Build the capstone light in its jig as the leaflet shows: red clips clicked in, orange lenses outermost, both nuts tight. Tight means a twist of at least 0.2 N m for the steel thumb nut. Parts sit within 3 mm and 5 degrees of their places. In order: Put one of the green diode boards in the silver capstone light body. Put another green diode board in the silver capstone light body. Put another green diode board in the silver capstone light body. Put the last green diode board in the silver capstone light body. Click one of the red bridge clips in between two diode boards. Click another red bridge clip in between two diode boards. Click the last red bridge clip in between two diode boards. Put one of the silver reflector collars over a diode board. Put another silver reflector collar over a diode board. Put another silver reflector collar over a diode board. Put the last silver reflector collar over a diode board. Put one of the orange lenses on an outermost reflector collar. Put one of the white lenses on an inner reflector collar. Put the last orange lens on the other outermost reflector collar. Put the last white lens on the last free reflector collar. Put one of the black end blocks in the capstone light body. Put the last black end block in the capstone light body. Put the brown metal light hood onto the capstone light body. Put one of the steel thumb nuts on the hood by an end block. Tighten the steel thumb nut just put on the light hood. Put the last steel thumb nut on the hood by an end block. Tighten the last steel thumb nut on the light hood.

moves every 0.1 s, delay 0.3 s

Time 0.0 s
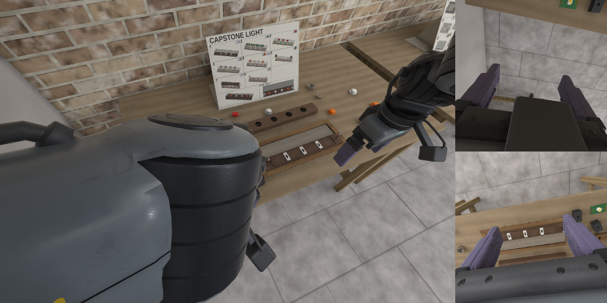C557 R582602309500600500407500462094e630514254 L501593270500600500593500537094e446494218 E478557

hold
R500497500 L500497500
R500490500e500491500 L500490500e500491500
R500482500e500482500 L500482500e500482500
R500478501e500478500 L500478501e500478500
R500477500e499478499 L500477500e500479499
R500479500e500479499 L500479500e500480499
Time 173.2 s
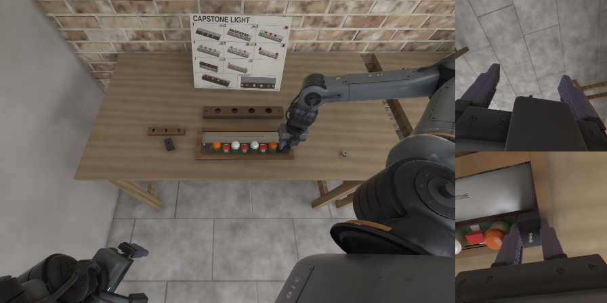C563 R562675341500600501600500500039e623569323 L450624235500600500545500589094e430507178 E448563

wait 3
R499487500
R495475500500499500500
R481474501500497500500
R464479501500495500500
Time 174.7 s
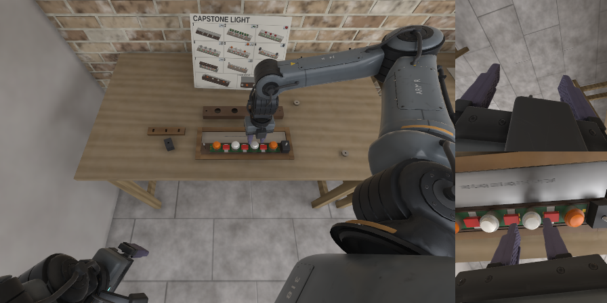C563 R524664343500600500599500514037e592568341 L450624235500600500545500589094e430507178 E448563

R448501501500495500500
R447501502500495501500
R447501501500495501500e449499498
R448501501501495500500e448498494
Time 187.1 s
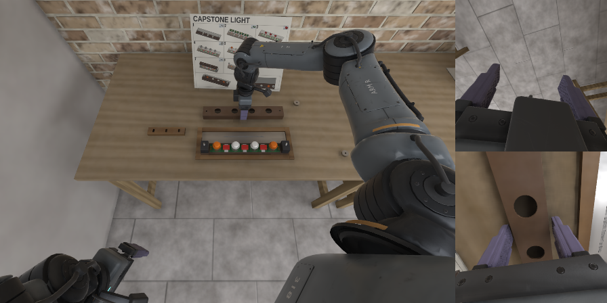C563 R521678386500600500500500400062e572575345 L450624235500600500545500589094e430507178 E448563

R500500500500500500460
R500500500500500500460
R500500500500500500460
hold
R500500500500500500460
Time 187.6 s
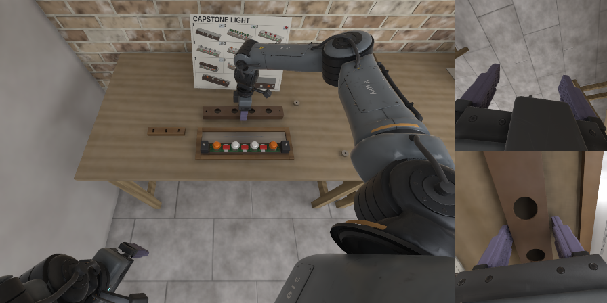C563 R521678386500600500500500400062e572575345 L450624235500600500545500589094e430507178 E448563

R500500500500500500490
R500500500500500500490
R500500500500500500490
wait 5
R500488500
R500476500
R499464499499500500500
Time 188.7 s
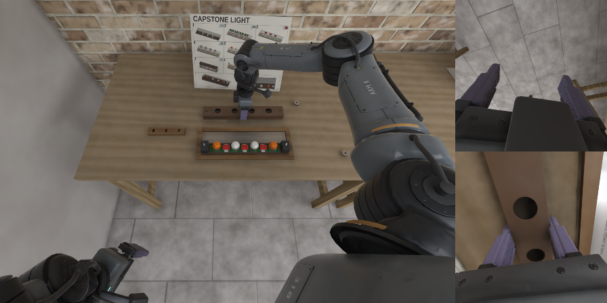C563 R521678386500600500500500400052e572575345 L450624235500600500545500589094e430507178 E448563

R500460494497501500500
R500470478496501500500
R501485463495500500500e518491498
R501496457496499500500e517491498
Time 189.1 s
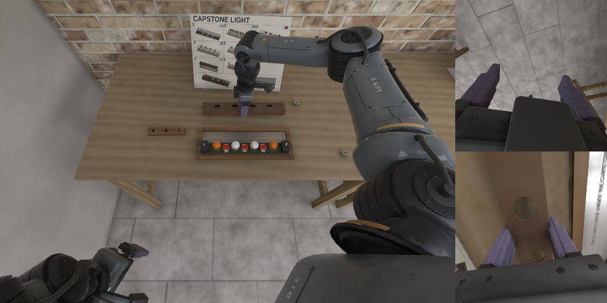C563 R521666385500600499500499400052e576570345 L450624235500600500545500589094e430507178 E448563

R501501460496500500500
R500502470
R500502481498500500500
R500500491
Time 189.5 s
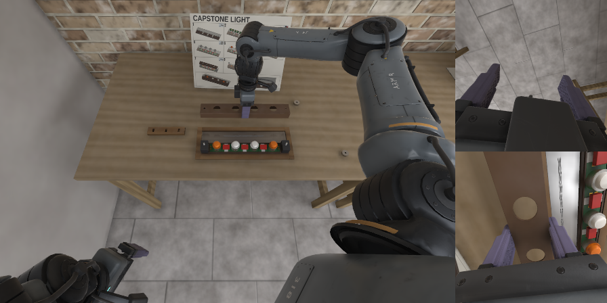C563 R521660370500600493500493400052e583567344 L450624235500600500545500589094e430507178 E448563

hold
R499499500
hold
hold
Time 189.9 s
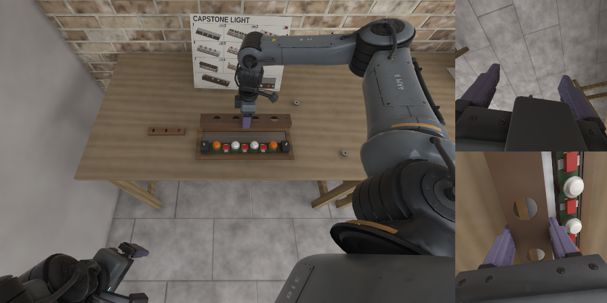C563 R521661362500600491500491400052e585568343 L450624235500600500545500589094e430507178 E448563

hold
R500499491
R500499480
R500500469
R500501463
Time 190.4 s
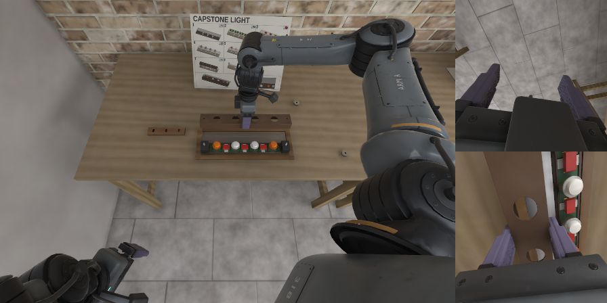C563 R521661361500600491500491400052e585568343 L450624235500600500545500589094e430507178 E448563

R500505466
R500510472499499500500
R500513484
R500514495
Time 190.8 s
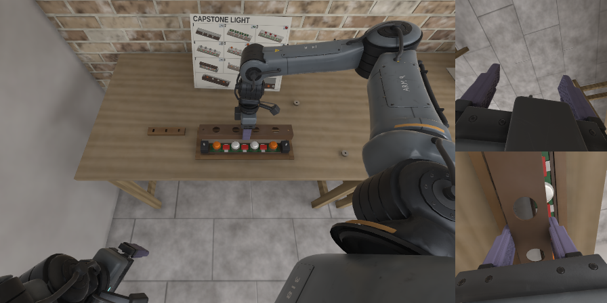C563 R521662346500600491500491400052e589569342 L450624235500600500545500589094e430507178 E448563

R500510500
R500506500
R500503498
R500501497501500500500
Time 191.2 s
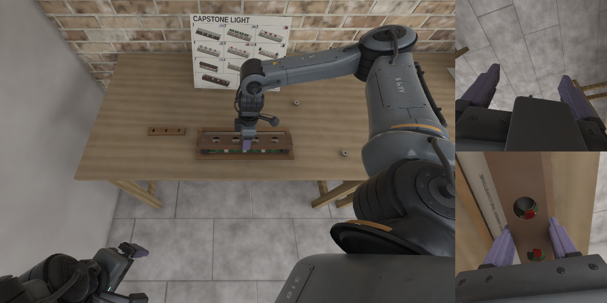C563 R521668342500600490500490400052e588571342 L450624235500600500545500589094e430507178 E448563

R500500498504500500500
R500501500506500500500
R500503500506500500500
R500503501504500500500
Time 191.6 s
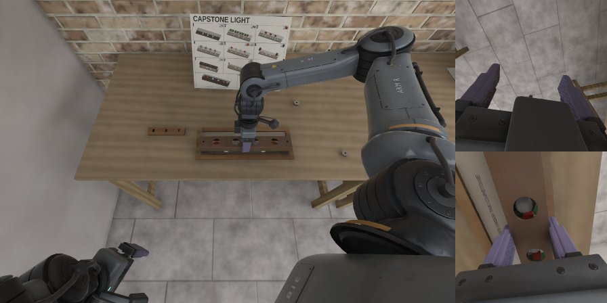C563 R521669341500600493500493400052e588571342 L450624235500600500545500589094e430507178 E448563

R500501501502500500500
R500500501501500500500e497496501
Re497495501
hold
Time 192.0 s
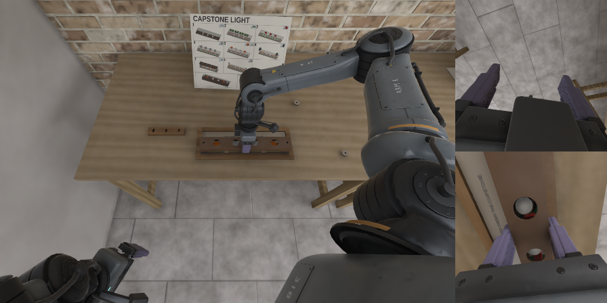C563 R521671341500600500500500400052e588571342 L450624235500600500545500589094e430507178 E448563

hold
R500499500
R500501500
R500503500
R500505500
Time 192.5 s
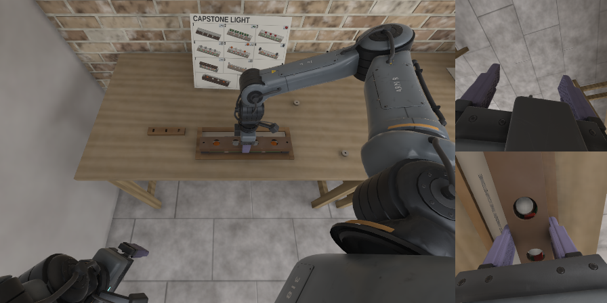C563 R521671341500600500500500400052e587570342 L450624235500600500545500589094e430507178 E448563

R500505500
R500504500
R500504500
R500504500500499500500
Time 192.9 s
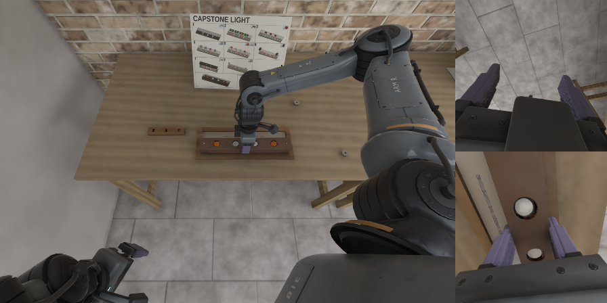C563 R521673341500600500500500400052e586571343 L450624235500600500545500589094e430507178 E448563

R500503500
R500502500500500500500
R500501500500501500500
hold
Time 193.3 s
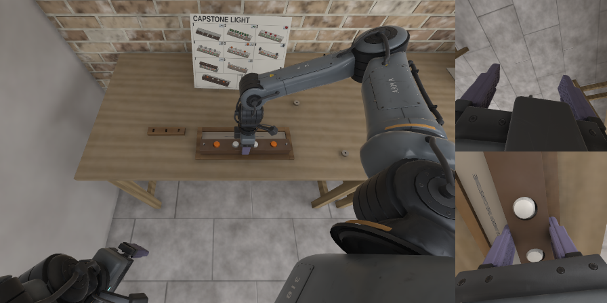C563 R521675341500600500501500400052e586571343 L450624235500600500545500589094e430507178 E448563

hold
R500500501500499500500
hold
hold
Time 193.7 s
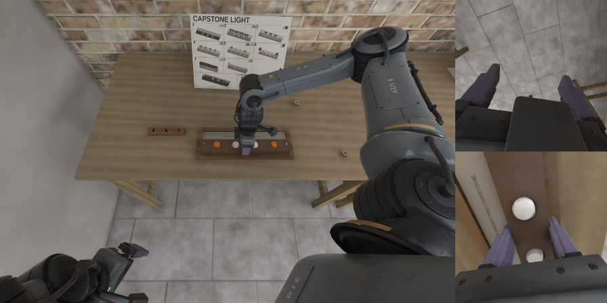C563 R521675341500600500500500400052e586572343 L450624235500600500545500589094e430507178 E448563

R500500500500500500510
R500500500500500500507
hold
hold
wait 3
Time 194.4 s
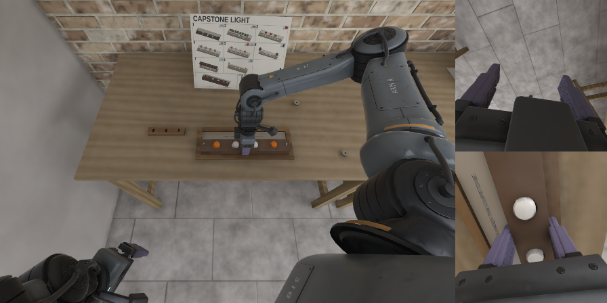C563 R521675341500600500501500400054e586572343 L450624235500600500545500589094e430507178 E448563

hold
R500488500
R501475501500498500500
R509470509500488500500
R519471517500478500500
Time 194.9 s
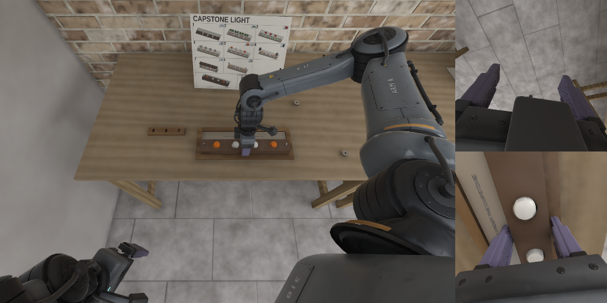C563 R521673341500600500501500400059e586571343 L450624235500600500545500589094e430507178 E448563

R529482526500475499500
R535494532500475499500
R537500535500475500500
R538501535500475500500
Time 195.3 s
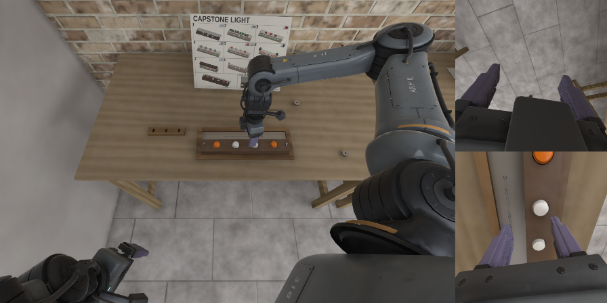C563 R529662348500600500528500404059e596568339 L450624235500600500545500589094e430507178 E448563

R538500535500475500500
R538500535500475500500
R538500535500476499500
R538500535500476499500
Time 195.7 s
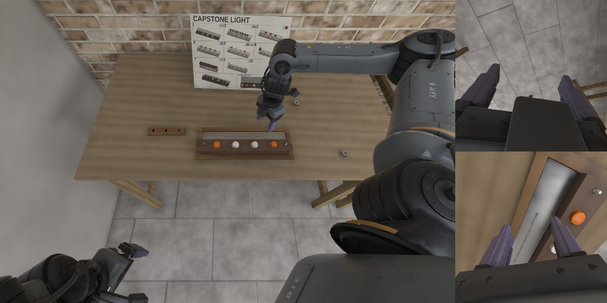C563 R545662364500600500562500422059e607568334 L450624235500600500545500589094e430507178 E448563

R537500535500475500500
R538500536501475500500
R537500535501475500500
R537500535500475500500
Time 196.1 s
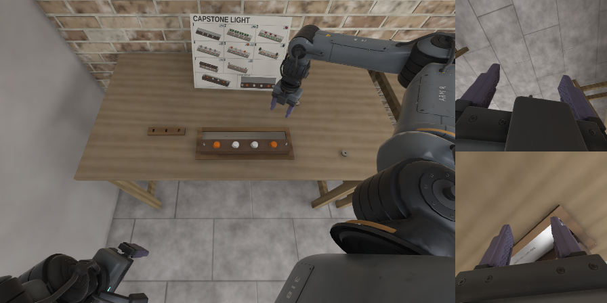C563 R562662380500600499587500450059e611568332 L450624235500600500545500589094e430507178 E448563

R535501534500477500500
R532503531501479500500
R521507520501482499500
R510510509501487499500
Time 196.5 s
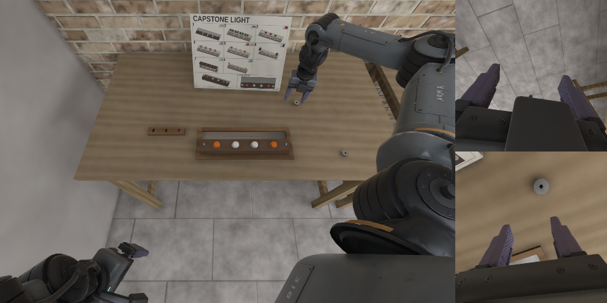C563 R579662395500600499599500485059e608569334 L450624235500600500545500589094e430507178 E448563

R503507502501493500500
hold
hold
R499500501
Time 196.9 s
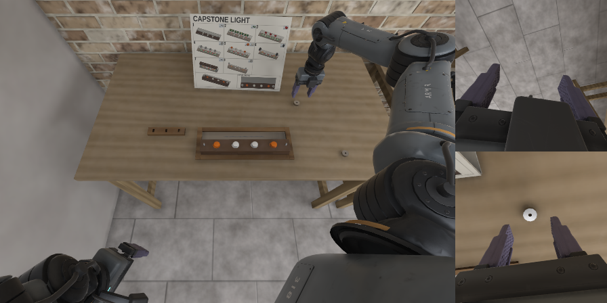C563 R585665401500600500600500505059e605570335 L450624235500600500545500589094e430507178 E448563

hold
R500502500500500500478
R499510500
R498520501
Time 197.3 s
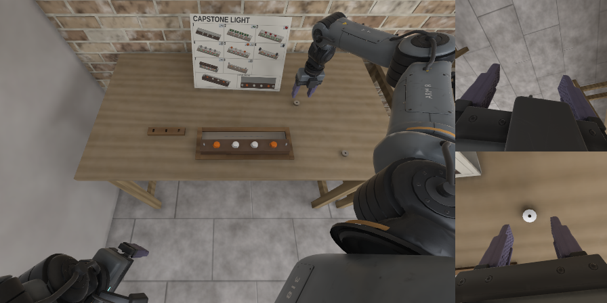C563 R585665401500600500600500505059e605570335 L450624235500600500545500589094e430507178 E448563

R498524501499500500500
R498524501
R499521501
R500516500
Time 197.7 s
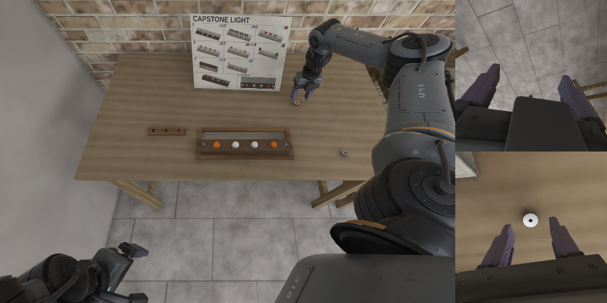C563 R585673401500600499600500505040e602572337 L450624235500600500545500589094e430507178 E448563

R500508500
R500502500
hold
hold
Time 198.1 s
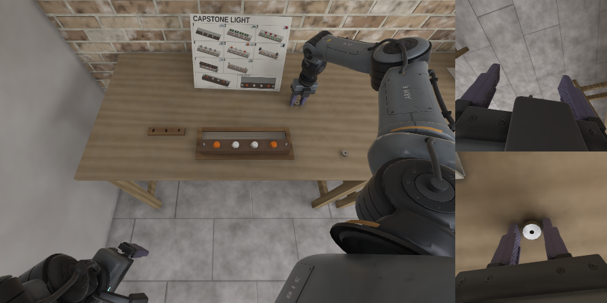C563 R584680401500600499600500505037e598575338 L450624235500600500545500589094e430507178 E448563

R500500500500500500463
hold
hold
hold
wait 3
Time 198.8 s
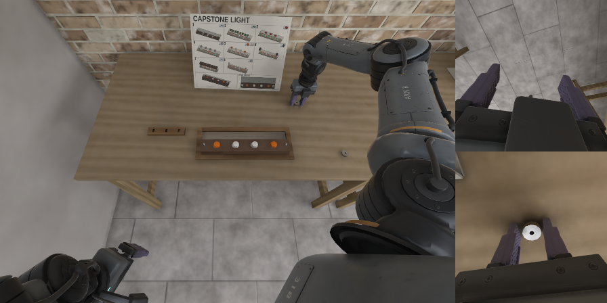C563 R584680402500600499600500505033e599575338 L450624235500600500545500589094e430507178 E448563

hold
R500487500
R499473500500498500500
R498462499500489499500
R492458495500480499500
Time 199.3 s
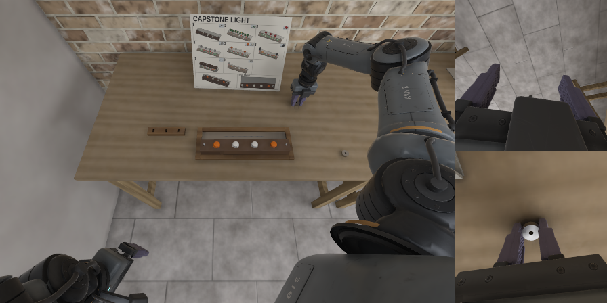C563 R584679401500600499600500505025e600574338 L450624235500600500545500589094e430507178 E448563

R479468487500475500500
R466482480499472500500
R458493475499473500500
R454498474499474500500
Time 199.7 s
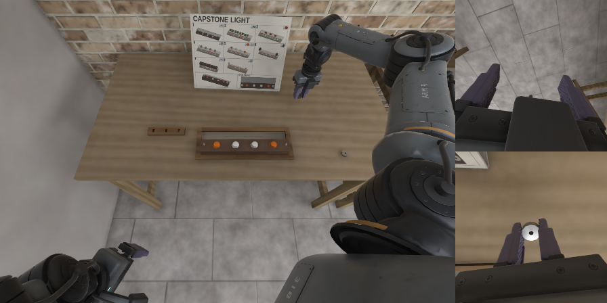C563 R581663400501600501597499526025e606569335 L450624235500600500545500589094e430507178 E448563

R455500473499474500500
R455500474500474500500
R454500474500475500500
R454500474499475500500
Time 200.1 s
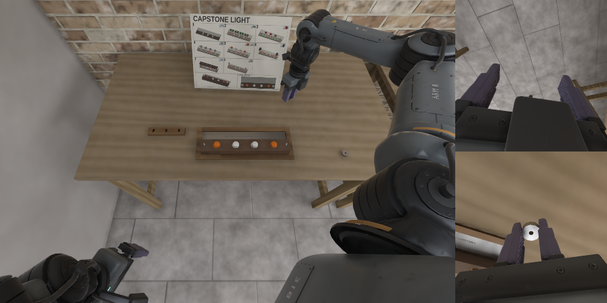C563 R563660389501600500578499563025e605569335 L450624235500600500545500589094e430507178 E448563

R454499474499474500500e480497509
R455499474500475500500e477495510
R455499474500475500500
R455500473499475500500
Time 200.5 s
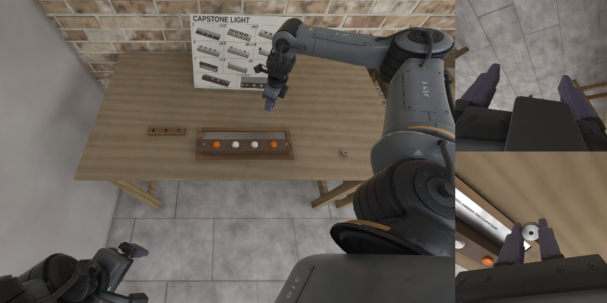C563 R542660377501600500547499588025e598569339 L450624235500600500545500589094e430507178 E448563

R454500473499474500500
R454500474499474500500
R455499474500475501500
R455499473500475501500e462492505 Le500500500
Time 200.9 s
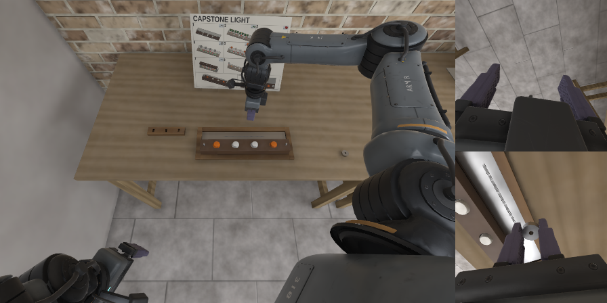C563 R522659365501600501509499600025e585568343 L450624235500600500545500589094e430507178 E448563

R455500473499474500500e457488504
R454499475500475500500e455487501
R457499476500477500500e457491498
R461499478500478500500e461495496
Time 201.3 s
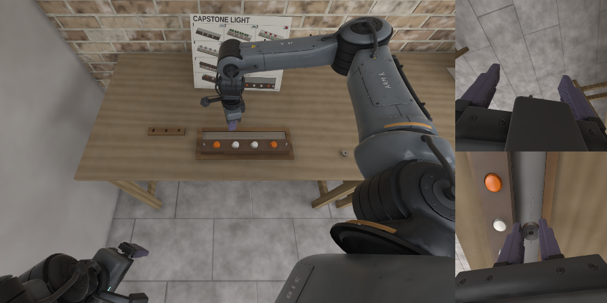C563 R502659353501600501469500595025e567565345 L450624235500600500545500589094e430507178 E448563

R472500483500483500500e472498496
R481499488500489500500e480498496
R491499495
hold
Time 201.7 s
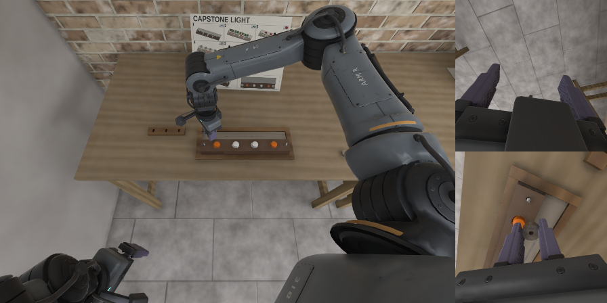C563 R484659343501600501438500579025e550563344 L450624235500600500545500589094e430507178 E448563

R500500500
hold
hold
R500502500
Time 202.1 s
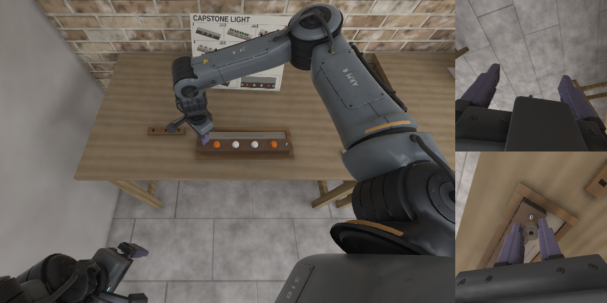C563 R480658341501600501433500575025e547562343 L450624235500600500545500589094e430507178 E448563

R500505501
R500510501
R500514500
R500514500
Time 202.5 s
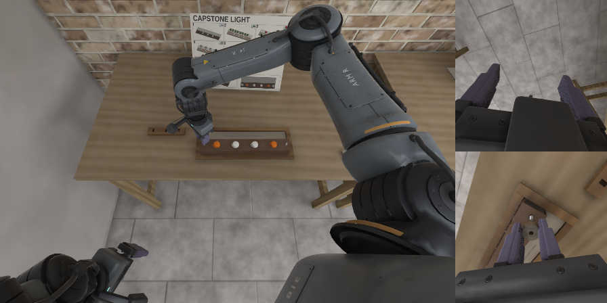C563 R480660341501600501433500575025e547563343 L450624235500600500545500589094e430507178 E448563

R500511500
R500507500
R500504500
R500504500500499500500
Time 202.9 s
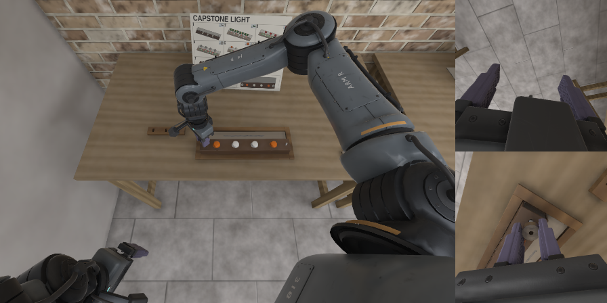C563 R480665341501600501434500575025e546566343 L450624235500600500545500589094e430507178 E448563

R500504500
hold
hold
hold
